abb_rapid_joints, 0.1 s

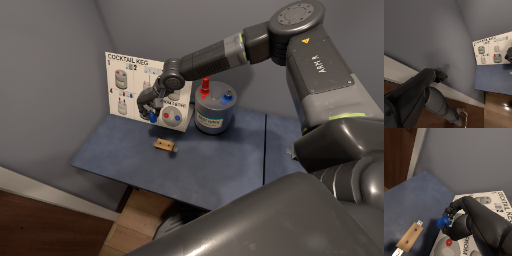R joints 99 30 -120 95 87 -27 14, 501 -46 169, 0 0 -100, 59 81 0, 17, tips 14 30 124, 25 63 126, 6 63 125, -10 42 57, -22 41 51. L joints 9 127 29 99 122 -82 24, 344 355 611, 0 0 -100, -100 0 0, 96, tips 15 12 123, 21 -106 124, 4 -106 125, -13 -107 122, -28 -104 102. Torso joints 377. Base. Head -23 54. Camera 59 -27 659, 53 -23 -81, -40 -92 0
T_ROB_R: MoveAbsJ [99.3,29.8,-120.3,94.7,86.8,-27.2,14.3], vmax, fine, tool0;
T_ROB_R: g_MoveTo 17.4;
T_ROB_R: Set_thumb [14.1,30.4,124.2];
T_ROB_R: Set_index [24.7,62.6,125.9];
T_ROB_R: Set_middle [6.5,63.0,124.8];
T_ROB_R: Set_ring [-10.4,41.9,56.6];
T_ROB_R: Set_little [-21.8,41.4,51.1];
T_ROB_L: MoveAbsJ [9.3,127.4,29.0,98.6,121.8,-81.8,24.4], vmax, fine, tool0;
T_ROB_L: g_MoveTo 96.0;
T_ROB_L: Set_thumb [15.0,12.0,123.1];
T_ROB_L: Set_index [21.1,-105.7,124.2];
T_ROB_L: Set_middle [4.0,-106.2,125.3];
T_ROB_L: Set_ring [-12.6,-106.9,121.5];
T_ROB_L: Set_little [-28.2,-104.4,102.2];
Set_torso [376.9];
Set_base [0.0,0.0,0.0];
Set_head [-23.4,54.4];

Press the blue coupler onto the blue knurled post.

T_ROB_R: MoveAbsJ [103.4,38.2,-119.8,100.9,89.3,-30.3,11.1], vmax, fine, tool0;
T_ROB_R: g_MoveTo 2.8;
T_ROB_R: Set_thumb [17.1,52.4,116.5];
T_ROB_R: Set_index [22.0,49.1,121.2];
T_ROB_R: Set_middle [6.0,54.2,121.2];
T_ROB_R: Set_ring [-10.6,42.2,56.4];
T_ROB_R: Set_little [-21.4,41.5,51.1];
T_ROB_L: MoveAbsJ [9.4,127.3,28.9,98.9,121.6,-81.6,24.5], vmax, fine, tool0;
Set_torso [378.5];
Set_base [-0.2,0.1,0.0];
